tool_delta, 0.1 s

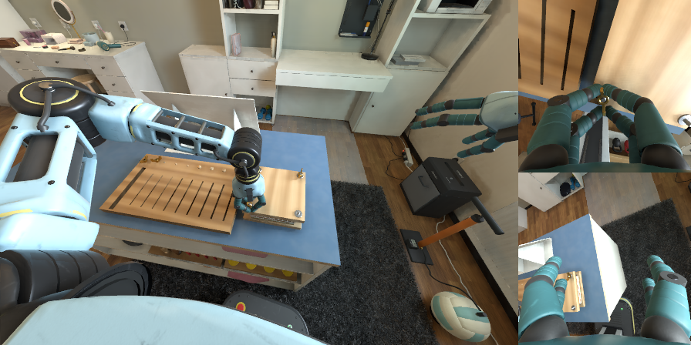R 416 240 319, -11 82 57, 87 35 -33, 112, tips 19 -66 131, 19 66 131, -19 66 131, -19 -66 131. L -29 462 266, 0 100 -1, 99 0 13, 0, tips 19 3 129, 19 -10 129, -19 -7 130, -19 6 131. Base. Head 17 50. Camera 1331, 0 76 65, 100 0 0

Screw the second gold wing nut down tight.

R500500500t500501501i500500500m500500500r500500500 L501500499500501518500t500476482i500538470m500540465r500461465 B500500500
